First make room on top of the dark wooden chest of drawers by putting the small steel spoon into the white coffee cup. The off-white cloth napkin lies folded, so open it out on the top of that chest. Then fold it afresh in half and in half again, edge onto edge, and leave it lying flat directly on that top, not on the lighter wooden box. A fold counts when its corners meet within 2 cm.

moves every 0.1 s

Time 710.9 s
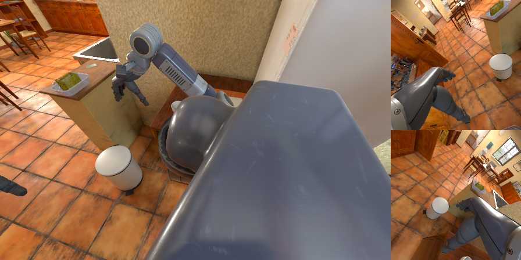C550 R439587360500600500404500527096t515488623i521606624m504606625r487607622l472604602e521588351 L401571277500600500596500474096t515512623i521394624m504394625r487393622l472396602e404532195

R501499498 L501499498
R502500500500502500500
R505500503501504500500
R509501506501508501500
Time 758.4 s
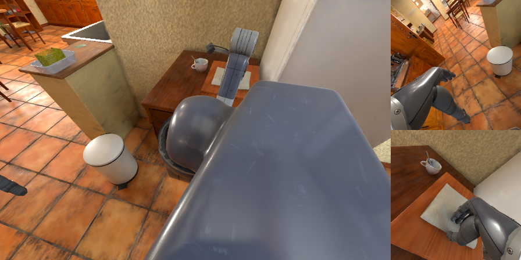C550 R538589399502600507526493596024t515516625i521555626m504556626r488552622l472557609e518608340 L401571277500600500596500473096t515512623i521394624m504394625r487393622l472396602e404532195

Ri500493499m500493499r500495500l501494500
Ri500493498m500493499l501494500
Rm500494500
Rt501516498i499495498m500498499
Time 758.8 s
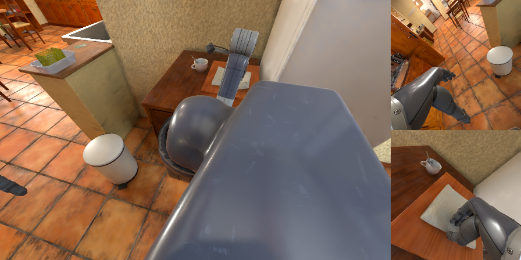C550 R538589398502600507526493596017t515516625i521548625m504549626r488547622l473550610e518608340 L401571277500600500596500473096t515512623i521394624m504394625r487393622l472396602e404532195

Rt502527495i499491496m501496497
Rt503537490i498486494m501493496
R501502499i499486494m501493497
Rm500494498
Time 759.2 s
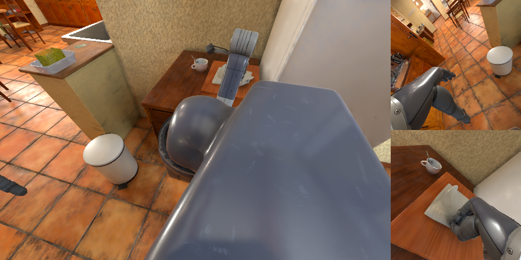C550 R538589398502600507526493596000t515537621i521543623m505544623r488547622l473549609e518608339 L401571277500600500596500473096t515512623i521394624m504394625r487393622l472396602e404532195

R501502499t503519492
Ri499488494
hold
hold
R501503499t504520492
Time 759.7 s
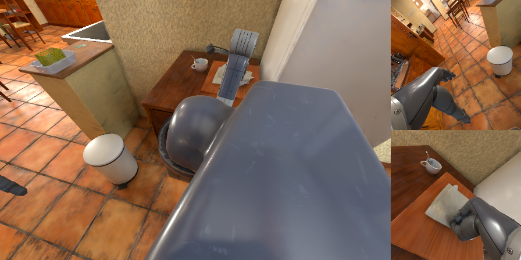C550 R538589398502600507526493596000t513538621i520544623m503543623r488547621l473549609e518608339 L401571277500600500596500473096t515512623i521394624m504394625r487393622l472396602e404532195

hold
hold
R501502499
hold
R501503499
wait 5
R501502499
hold
hold
R500497499501500500500 L501500503501502502500t500493501i500507501m500508500r500508500l500505503
R500491500502500500500 L502500507502504504500t500489501i500512501m500512500r500512500l500509505
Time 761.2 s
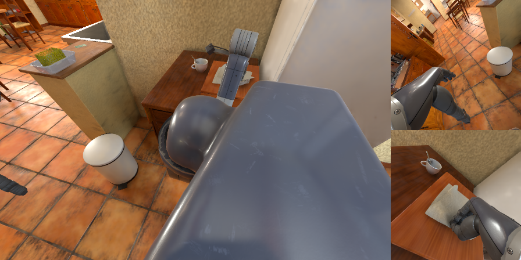C550 R538589398502600507526492596000t513539621i521544624m503543623r488547621l473549609e518608339 L401571278499600500596501472096t515510624i521396625m504396625r488395622l472397603e404532196

R499480500505500499500 L502501514504507506500t500488501i500514501m500512500r500512500l500509504
R498471500507500498500 L501501519506509508500t500488500i500511500m500512500r500512500l501510504
R496466500509500498500 L501502522507511510500t500488500i500511500m500512500r500512500l501508503
R494467501508500498500 L502502522507512510500t500488500i500511500m500512500r500512500l500510502e500503504
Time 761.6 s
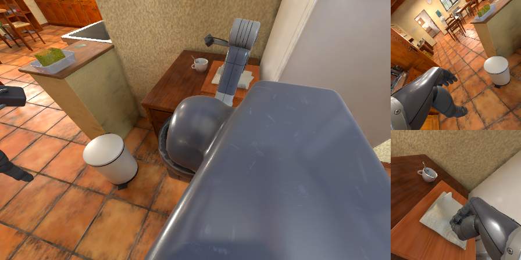C550 R537578399505598517526483595000t513539621i521545624m503543624r488547621l473549609e518603343 L400572286488599509591515461067t515494624i521413626m504412625r488412622l472409608e403534197

R496479501505500499500 L502501514505508507500t500493500i500503500m500502500r500506500l500507501
Ri499491495m501500498r500504500l500504500 Lt499500500i500501500m500501500r500501500l500504500
Lt500497500i500503500m500502500r500502500l500502500
R501499498t504517493 Lt501481498i500512499m500507499
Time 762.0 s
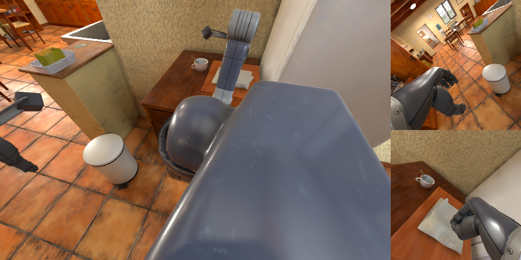C550 R535573400505598521526478594000t513541621i519547624m504546623r488550621l473552609e518601345 L401572290483598514587522455056t515489624i521418626m504417625r488418622l473417610e403534197

Rt503507497i501494497m501500499 L501499499500500500500t500499500i500501500m500501500
Rt502500500i502498499m500502501 Lt500502500i500498500m500501500
R502500500500502500500t502496500i502502500m500505501r499504501l499503500
R504500501500504501500t501487502i502515503m499516503r499512501l497513501 Li500499500
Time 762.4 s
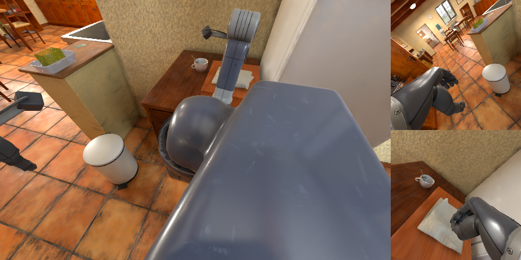C550 R536573400506598521527478594000t514539621i521549624m504549624r488552622l473554609e518601345 L401572290483598514587522455049t515485624i521421626m504420625r488420622l472418610e403534198

R507500502499509501500t500479503i502523503m500526502r500523500l499518501
R511500503499513502500t500480502i500521501m500520500r501519500l501520500
R513500504499516502500i499516499m500514499r501510499
R513500504498517502500r500506499l501508499
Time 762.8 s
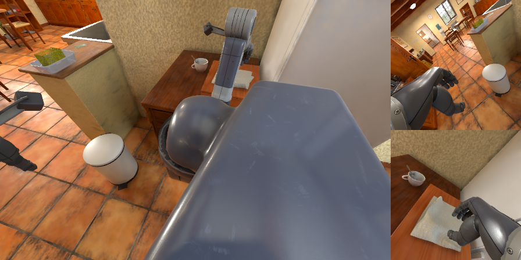C550 R540573402507598518544481588040t514518624i522572626m504573625r488573622l472575610e518600346 L401572290483598514587522455050t515485624i521421626m504420625r488420622l472418610e403534198

R513500505498518502500t500499500e490494507
R514500505498518503500r500503500e488493507
R513501505498517503500t501501501i500499499
R514501504499517502500 L501500498
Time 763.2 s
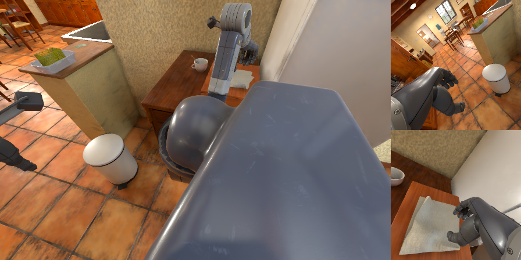C550 R545574404506599513566486573045t515517624i521577626m503576625r488577621l472579609e515596348 L401572290483598514587522455050t515485624i521421626m504420625r488420622l472418610e404534198

R514501504499517502500m501500500
R514500505498517502500e491490508
R514500505498518502500e490489508
R513501505498518502500
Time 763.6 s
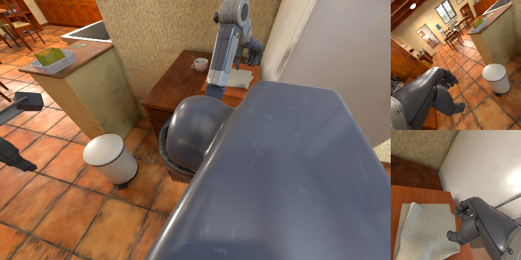C550 R551574407506599509584490553044t515517625i521576625m504576625r488577621l472579609e512592351 L401572290483598514587522455050t515485624i521421626m504420625r488420622l472418610e403534198

R514500504498517502500
R514500504499517502500
R514500504499517502500
R514501505498517502500
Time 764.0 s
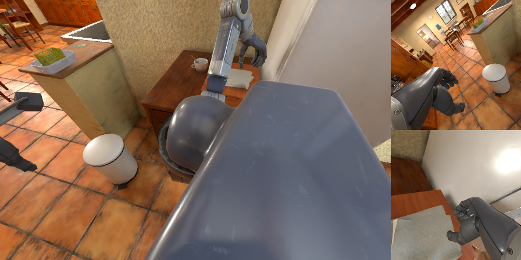C550 R557575409504600505595494530044t515517625i521576625m504576625r488577621l472579609e513586354 L401572290483598514587522455050t515485624i521421626m504420625r488420622l472418610e403534197

R514501505498518503500
R514500504499517503500
R513500503499515502500
R511500503499513501500
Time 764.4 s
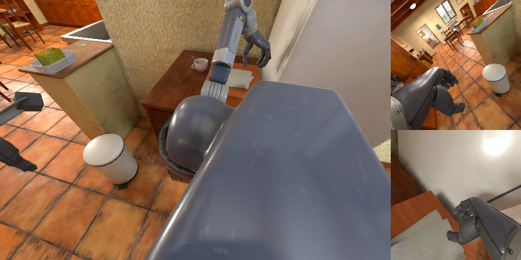C550 R562575411501600501600499505044t515517625i521576625m504576625r488577621l472579609e515577356 L401572290483598514587522455050t515485624i521421626m504420625r488420622l472418610e403534197

R508500502499510501500
R505500501500506501500
hold
R501499499500501500500
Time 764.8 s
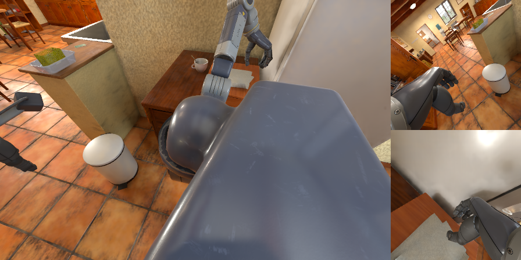C550 R565576413500600500600500494044t515517625i521576625m504576625r488577621l472579609e516573357 L401572290483598514587522455050t515485624i521421626m504420625r488420622l472418610e403534197

hold
hold
R499501498500497500500
R497502497500495501500
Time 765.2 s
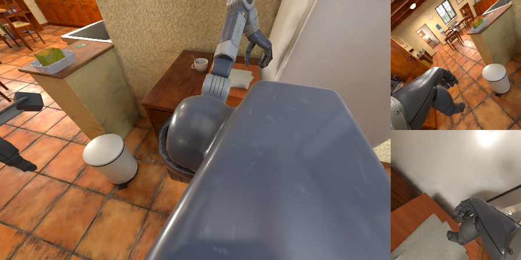C550 R564576412500600500600500495044t515517625i521576625m504576625r488577621l472579609e516573357 L401572290483598514587522455050t515485624i521421626m504420625r488420622l472418610e403534197

R494505496500491501500
R492508495500488502500
R492509496500486502500
R493510496500486502500
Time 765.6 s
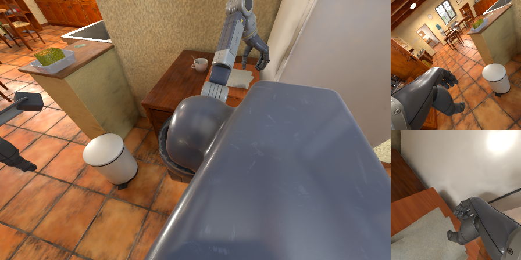C550 R561579411498600499599502512044t515517625i521576625m504576625r488577621l472579609e514580355 L401572290483598514587522455050t515485624i521421626m504420625r488420622l472418610e403534197

R494514496500490501500
R495517497500495501500
R498515498500498501500
R500511498
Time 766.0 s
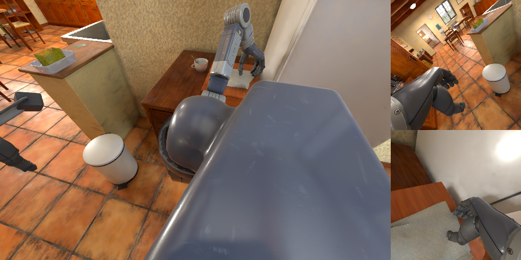C550 R559586411496600499597504522044t515517625i521576625m504576625r488577621l472579609e513587353 L401572290483598514587522455050t515485624i521421626m504420625r488420622l472418610e403534197

hold
hold
R501499499
hold
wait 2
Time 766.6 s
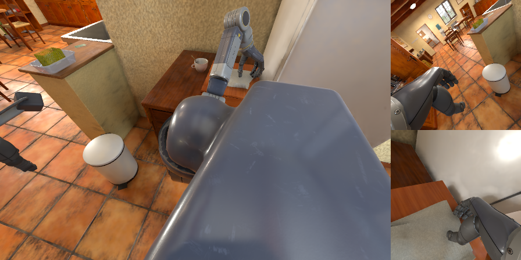C550 R559587411496600499597504522044t515517625i521576625m504576625r488577621l472579609e513588353 L401572290483598514587522455050t515485624i521421626m504420625r488420622l472418610e403534197

R501500498
R501502498
R501503499
R500504499
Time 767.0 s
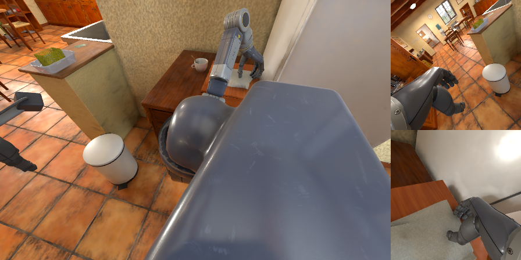C550 R559588411496600499598504522044t515517625i521576625m504576625r488577621l472579609e513589352 L401572290483598514587522455050t515485624i521421626m504420625r488420622l472418610e403534197

R500504499
R500504498
R500506498i500501501
R501499499
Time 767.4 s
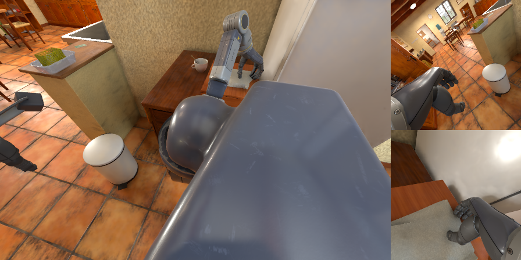C550 R559589411497600500598503522044t515517625i521576625m504576625r488577621l472579609e512590352 L401572290483598514587522455050t515485624i521421626m504420625r488420622l472418610e403534198

hold
hold
hold
hold
hold
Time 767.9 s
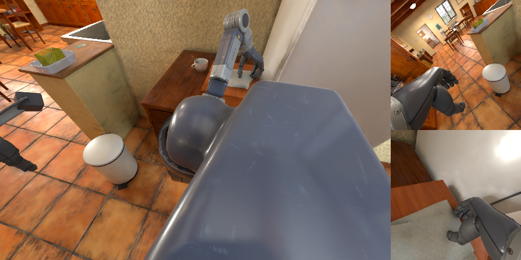C550 R559589411497600499598503522044t515517625i521576626m504576625r488577621l472579609e513589352 L401572290483598514587522455050t515485624i521421626m504420625r488420622l472418610e403534198

hold
R500501499
R500502499
R500503498i500500499
hold
R501503499
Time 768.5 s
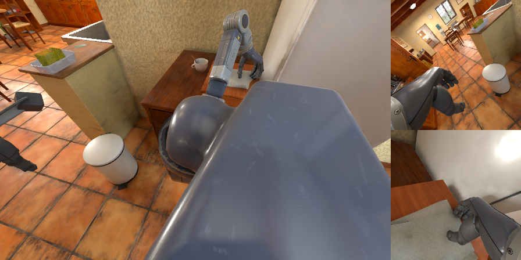C550 R559589411497600500598503522044t515517625i521577625m504576625r488577621l472579609e512590352 L401572290483598514587522455050t515485624i521421626m504420625r488420622l472418610e403534198

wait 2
Rt500503500i500499501m499498500r500498500l500499500
R500503499t500506500i500497501m500495500r500495500l500496500
Ri500496501
Rt500505500i500495500m500495500r500495500l500496500
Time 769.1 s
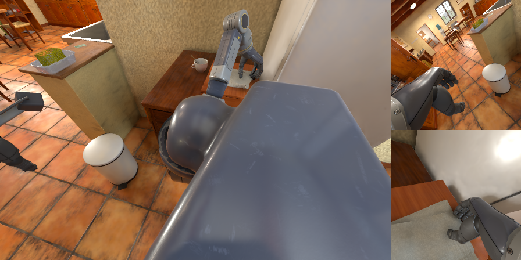C550 R559589411497600500598503522036t516522625i521575626m504572625r488572621l472575609e512590353 L401572290483598514587522455050t515485624i521421626m504420625r488420622l472418610e403534198

R500504499t499505500i500495500m500495500r500495500l500496500
Rt499505500i500494500m500495500r500495500l500496500
Rt500505500m500495500r500495500l500495500
Rt500506500i500495500m500495500r500495500l500495500
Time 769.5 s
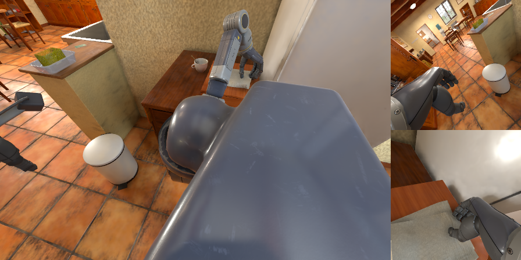C550 R559589411497600500598503522027t515527625i521571626m504566625r488566621l472570610e512590353 L401572290483598514587522455050t515485624i521421626m504420625r488420622l472418610e403534198

R500505499t500506500i500494500m500495500r500495500l501494500
Rt500506499i500494500m500495500r500495500l501494500
R500504499t500507499i500494500m500495500r500495500l500494500
Rt500507500i500494500m500494500r500495500l500494500
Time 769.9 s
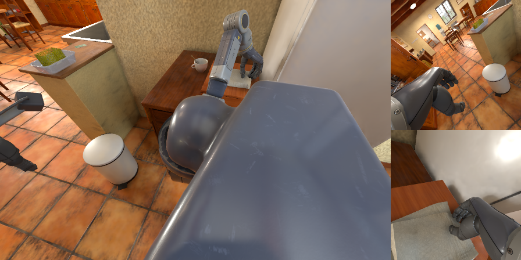C550 R559589411497600500598503522015t515532625i521565626m504561626r488560622l472562610e512590353 L401572290483598514587522455050t515485624i521421626m504420625r488420622l472418610e403534198

Rt500505500i500494500m500494500r500495500l500494500
Rt500506500i500493500m500494500r500495500l500494500
R499505499t500508499i500493499m500493499r500495500l500494500
Ri500493499m500493499r500495500l500494500
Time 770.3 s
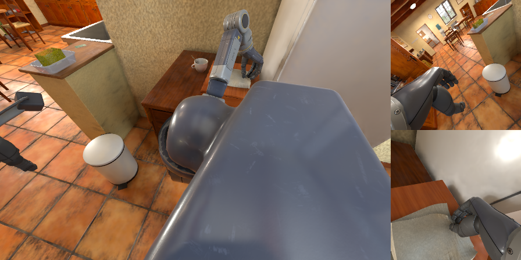C550 R559589411497600500598503522005t515537625i521558626m504556626r488554622l472555610e512590353 L401572290483598514587522455050t515485624i521421626m504420625r488420622l472418610e403534198

Rt500508499i500493499m500498499r500495500l500494500
R499504499t499503499r500495500
Ri500494500r500496500l501497499
Rt500513495i499494497m500495498r500498500l501500499
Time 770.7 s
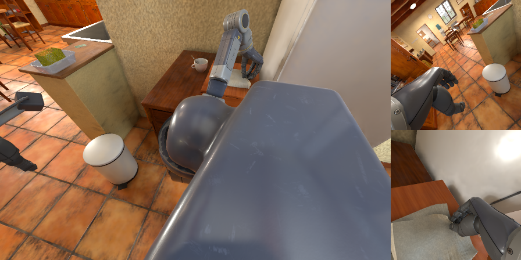C550 R559589411497600500598503522003t515537625i521554627m504555625r488548622l473549609e512590353 L401572290483598514587522455050t515485624i521421626m504420625r488420622l472418610e403534198

Rt502525490i499489495m500492497
Rt504535484i499484492m501490496
R500504499
R500504499
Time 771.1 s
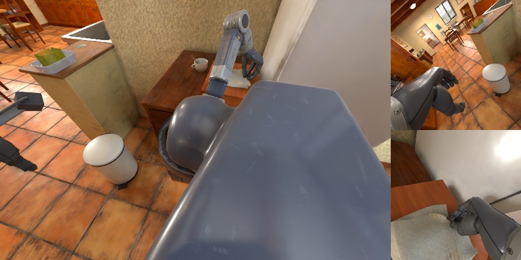C550 R559589411497600500598503522000t517541624i526554625m504554625r488548622l473550609e512590353 L401572290483598514587522455050t515485624i521421626m504420625r488420622l472418610e403534198

hold
Ri494485493
hold
hold
R500505499i496483492
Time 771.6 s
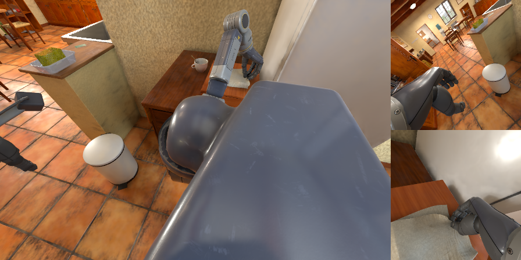C550 R559589411497600500598503522000t515543624i522555626m504554625r488548622l473550609e513590353 L401572290483598514587522455050t515485624i521421626m504420625r488420622l472418610e403534198

hold
hold
R500504498
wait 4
R500505499
hold
hold
hold
R500501499500500500500
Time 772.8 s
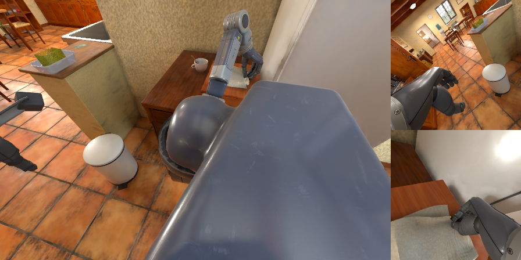C550 R559589411497600500598503522000t514543624i517556626m504553625r488548622l473550609e512590353 L401572290483598514587522455050t515485624i521421626m504420625r488420622l472418610e403534198

hold
R499499499
R497495499
R497491500
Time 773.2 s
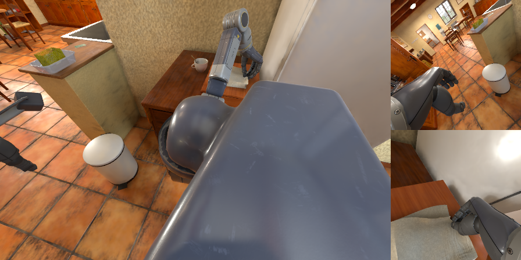C550 R558588411497600499598503522000t514543624i517556626m504553625r488548622l473550609e512589353 L401572290483598514587522455050t515485624i521421626m504420625r488420622l472418610e403534198

R497488500
R497486499
R496486499
R496487500
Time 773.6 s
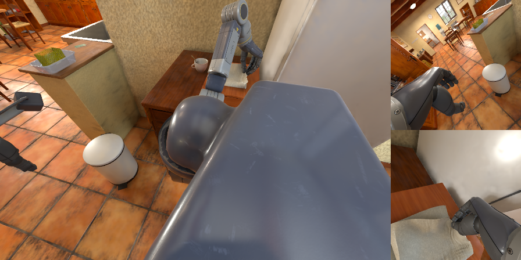C550 R556583411497600500598503522000t514543624i517556626m504553626r488548622l473550609e512586354 L401572290483598514587522455050t515485624i521421626m504420625r488420622l472418610e403534197

R497488500
R499491499
R500494499
R500497499
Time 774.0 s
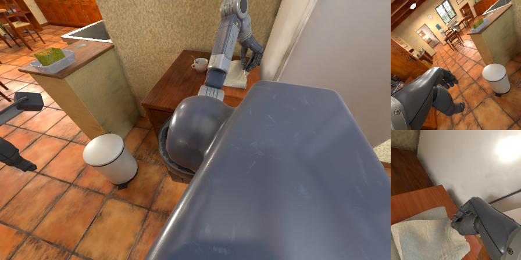C550 R555579412497600500598503522000t514543624i517556626m504553626r488548622l473550609e512583355 L401572290483598514587522455050t515485624i521421626m504420625r488420622l472418610e403534197

hold
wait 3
R501497498 L501498498
R501493498e500493500 L501493498e500494501
R501487499e500487500 L501487499e500487501
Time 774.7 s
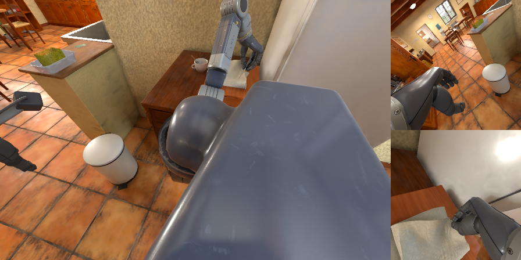C550 R555579411497600499598503522000t514543624i517556626m504553626r488548622l473550609e512582355 L401572290483598514587522455050t515485624i521421626m504420625r488420622l472418610e403534197

R501481499e500481500 L501481499e500482502
R501476498e500477501 L501476498e500479501
R501472498e500474501 L501473498e501477501
R501474498e500475501 L500474499e501478501
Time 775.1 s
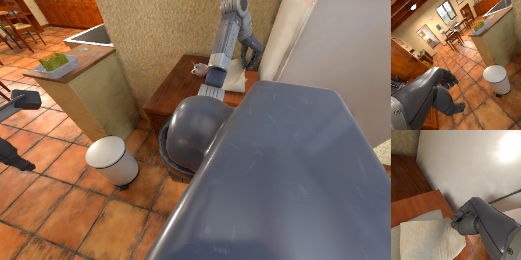C550 R555577411497600500598503522000t514543624i517556626m504553626r488548622l473550609e512581355 L401571290483598514587522455050t515485624i521421626m504420625r488420622l472418610e404534197

R501477499e500478500 L500477499e500479502
R501480499e500479500 L501479499e500479501
R501479499e500479500 L501478498e500479501
R500478498e500479500 L501478498e500479501
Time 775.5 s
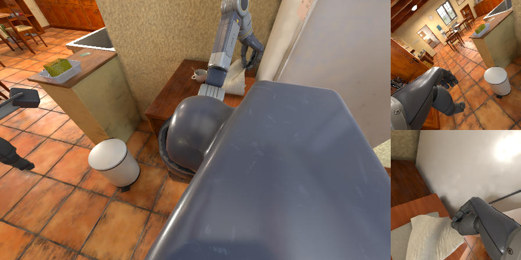C550 R555577412497600500598503522000t514543624i517556626m504553626r488548622l473550609e512581355 L401570290483598514587522455050t515485624i521421626m504420625r488420622l472418610e404534197

R500477498e500478500 L501478498e500479501
R501478498e499478500 L501479498e500479502
R501478499e499478500 L501478499e500478502
R501478499e499478500 L501478499e500478502
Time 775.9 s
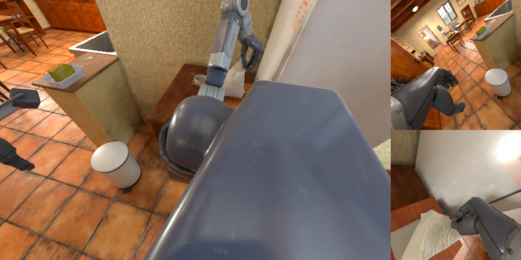C550 R555577412497600500598503522000t514543624i517556626m504553626r488548622l473550609e512581355 L401570290483598514587522455050t515485624i521421626m504420625r488420622l472418610e404534197

R501479498e500479500 L501479499e500479501
R501483498e499483499 L501484498e500481501
R501490498e499489499 L501490498e500487501
hold
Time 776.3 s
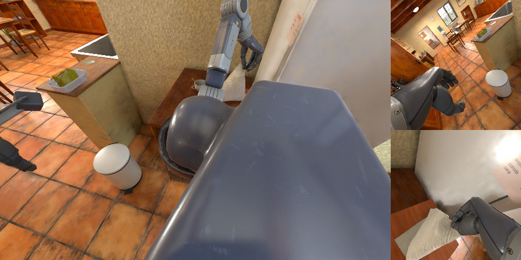C550 R555579411497600500598503522000t514543624i517556626m504553626r488548622l473550609e512583355 L401572290483598514587522455050t515485624i521421626m504420625r488420622l472418610e403534197

R500499499
hold
hold
hold
hold
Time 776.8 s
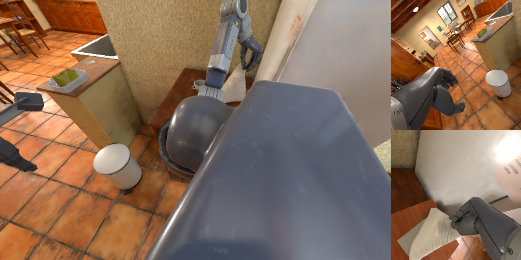C550 R555579412497600500598503522000t514543624i517556626m504553626r488548622l473550609e512583355 L401572290483598514587522455050t515485624i521421626m504420625r488420622l472418610e403534197

hold
R499492498501498498500 L500500501501501501500t500499500i500501500r500502500l500503500
R496483498501497496500 L500502505502503503500t500493500i500504500m500502500
R492471499503495492500 L501504511503505505500t500498500i500502500l500501500
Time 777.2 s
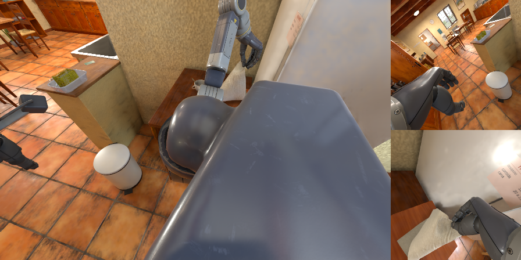C550 R554574412501600501597499525000t514543624i517556626m504553626r488548622l473550609e511582355 L400573292480597516585525453045t515482624i521423626m504421625r488421622l472420610e403535198

R489461499504493489500 L500506516504507506500t500491499i500505500m500503500l500500499
R487455499504492488500 L500507518505509507500t500502500i500499500m500501500
R487453498505491487500 L500507519506509508500t500503500i500499500
R485454498505491487500 L500507520506509508500e499507506
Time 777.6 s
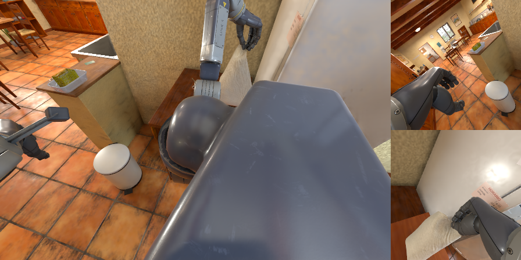C550 R548555412520598509591478536000t514542624i517556626m504553626r488548622l473550609e509577357 L400576302473593526575538445044t515482624i521423626m504423625r488422622l472420609e403539200

R483456498505491487500 L500508519505509508500
R479463498505489489500 L500507519505509508500
R474471498505486492500 L501508519506509508500
R469479498505484493500 L501509518506509508500
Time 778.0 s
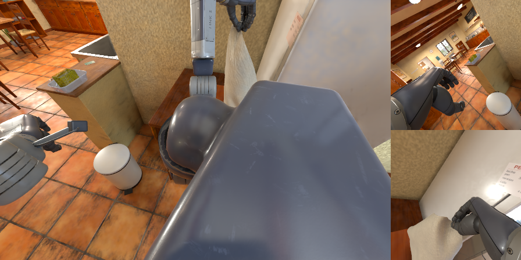C550 R538540412532592521578462550000t514542624i517556626m504553626r488548622l473550609e505574358 L399580311466586537561550439045t515483624i521423626m504423625r488422622l472420609e402543202

R467483497506484494500 L502510517506509507500e499512505
R465485497506484495500 L504510516506509506500
R465485498505484495500e489501500 L505511514505510504500
R466485498505484495500e490500500 L506512513505511503500
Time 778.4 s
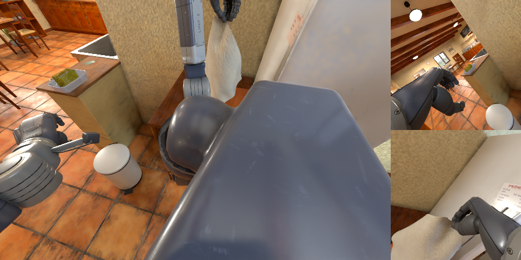C550 R523533413532587536560451563000t513542624i517556626m504553626r488548622l473550609e500575358 L401584319466580549547559435045t515483624i521423626m504423625r488422622l472420609e401549204

R466486497505484495500e488502499 L507512512505512502500
R465488496505484495500e488502499 L508513510505512501500
R463491496505484496500 L509514510505512501500
R460495497504485498500 L509515510504512502500
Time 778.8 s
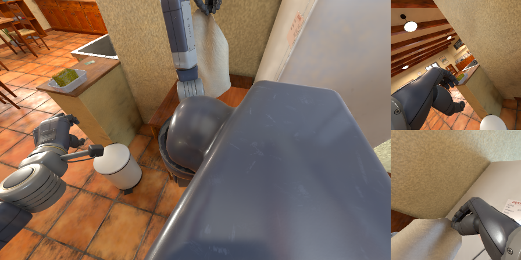C550 R506529412528582550540443571000t513542624i517556625m504553626r488548622l473550609e495576357 L405590325474576559533565432046t515483624i521423626m504423625r488422622l472420609e400557203

R456499497503486499500 L509514510504512502500
R454503496502486500500 L510514510505512501500
R454504495502486500500 L510514511505512501500
R455504495503487500500 L509515511505512501500
